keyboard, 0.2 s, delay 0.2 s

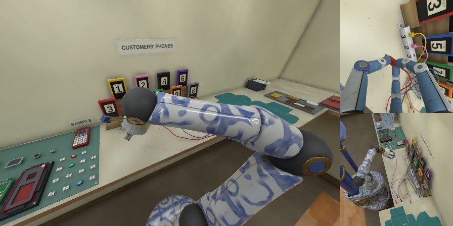R -137 312 347, -31 76 57, 46 -41 79, 10, tips 0 -22 146, 8 3 146, -8 3 146. Base. Head -26 35. Camera 419, 0 57 82, 100 0 0

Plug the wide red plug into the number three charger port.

> w30 i9 q6 l4 x10
